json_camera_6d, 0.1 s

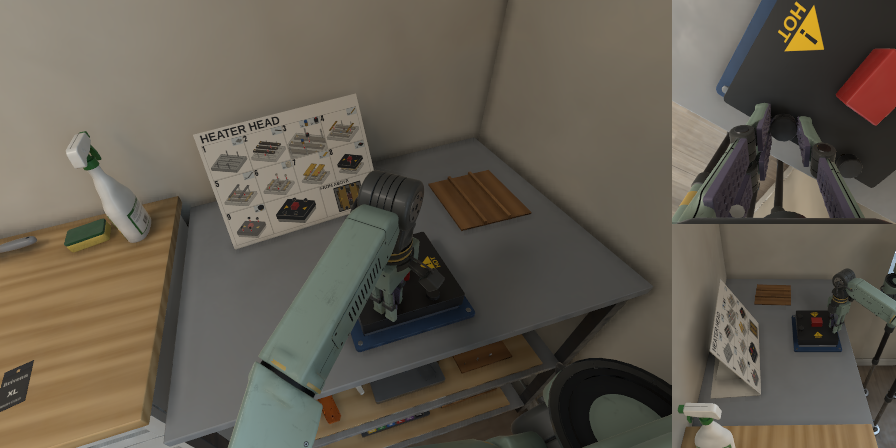R 102 143 593, 12 71 69, 65 -58 49, 24. Base. Camera 1459, -11 -71 -69
{"arm": {"position": [0.102, 0.143, 0.593], "rotation": [-0.747, -0.394, 0.535, 0.654, -0.580, 0.485], "gripper": 0.024}, "base": [0.000, 0.000, 0.000]}

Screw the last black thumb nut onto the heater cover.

{"arm": {"position": [0.102, 0.144, 0.592], "rotation": [-0.311, -0.633, 0.709, 0.943, -0.297, 0.148], "gripper": 0.019}, "base": [0.000, 0.000, 0.000]}
